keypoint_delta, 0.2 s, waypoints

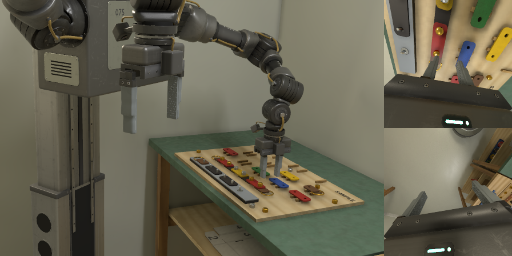R -55 203 787, 0 100 0, 52 0 85, 110. L 282 562 1523, -1 100 0, 91 1 40, 43. Base. Camera 627, 1 27 96, 100 -5 0

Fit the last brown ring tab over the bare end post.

R500500500 L557499492501500500501501500
